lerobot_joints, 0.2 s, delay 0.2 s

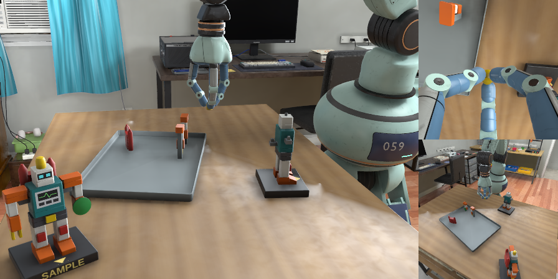R joints 76 33 92 10 53 -143, 118 -531 167, 0 -1 -100, 49 87 -1, 8, tips 0 -12 146, 9 5 146, -11 7 146. Torso joints 269. Base. Camera 1053 -667 423, -93 14 -35, 14 99 1
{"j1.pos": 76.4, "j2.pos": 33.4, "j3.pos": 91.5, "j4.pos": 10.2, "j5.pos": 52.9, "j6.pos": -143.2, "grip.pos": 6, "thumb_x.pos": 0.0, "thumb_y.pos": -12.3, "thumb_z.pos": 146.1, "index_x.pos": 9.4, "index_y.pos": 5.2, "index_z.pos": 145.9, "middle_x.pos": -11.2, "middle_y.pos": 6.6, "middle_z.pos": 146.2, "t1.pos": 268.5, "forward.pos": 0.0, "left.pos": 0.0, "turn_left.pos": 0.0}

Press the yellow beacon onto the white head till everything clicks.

{"j1.pos": 67.7, "j2.pos": 23.4, "j3.pos": 101.9, "j4.pos": 10.3, "j5.pos": 51.4, "j6.pos": -140.9, "grip.pos": 0, "thumb_x.pos": 0.0, "thumb_y.pos": 0.5, "thumb_z.pos": 139.3, "index_x.pos": -7.3, "index_y.pos": -3.8, "index_z.pos": 135.0, "middle_x.pos": 4.3, "middle_y.pos": -3.5, "middle_z.pos": 136.3, "t1.pos": 268.5, "forward.pos": 0.0, "left.pos": 0.1, "turn_left.pos": 0.0}
